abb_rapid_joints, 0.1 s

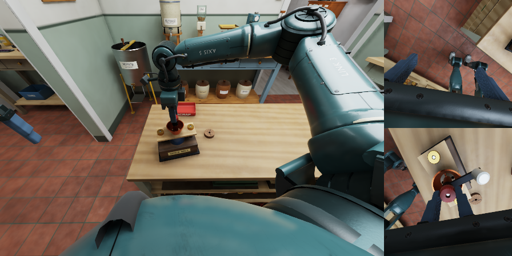R joints 111 29 -110 95 -73 79 -4, 474 -113 209, 0 0 -100, 91 -41 0, 28. L joints 121 60 -104 106 -72 98 -135, 421 292 300, 0 0 -100, 0 -100 0, 110. Torso joints 398. Base. Head -23 46. Camera 104 -31 527, 64 -27 -72, -39 -92 0
T_ROB_R: MoveAbsJ [110.7,29.1,-109.8,95.2,-72.8,79.4,-4.3], vmax, fine, tool0;
T_ROB_R: g_MoveTo 27.8;
T_ROB_L: MoveAbsJ [121.4,60.1,-104.4,105.9,-71.7,98.4,-134.8], vmax, fine, tool0;
T_ROB_L: g_MoveTo 110.0;
Set_torso [398.1];
Set_base [0.0,0.0,0.0];
Set_head [-22.8,45.8];

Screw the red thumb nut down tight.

T_ROB_R: MoveAbsJ [112.2,28.6,-111.9,95.2,-71.4,78.0,23.2], vmax, fine, tool0;
T_ROB_R: g_MoveTo 0.0;
T_ROB_L: MoveAbsJ [121.3,60.2,-104.4,105.9,-71.7,98.3,-134.8], vmax, fine, tool0;
Set_head [-22.7,45.7];
